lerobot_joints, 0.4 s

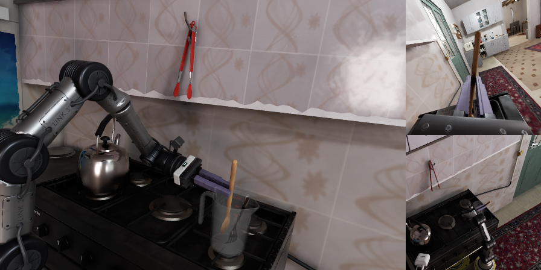R joints 2 4 33 102 -88 81 -15, 366 -252 237, 4 -99 -13, -90 2 -43, 11. Camera -205 -470 507, 86 46 -22, 49 -86 11
{"j1.pos": 2.5, "j2.pos": 3.7, "j3.pos": 33.4, "j4.pos": 102.1, "j5.pos": -88.4, "j6.pos": 81.2, "j7.pos": -15.4, "grip.pos": 13}

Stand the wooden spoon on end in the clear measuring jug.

{"j1.pos": 2.5, "j2.pos": 4.9, "j3.pos": 34.6, "j4.pos": 102.1, "j5.pos": -88.8, "j6.pos": 81.0, "j7.pos": -13.0, "grip.pos": 0}
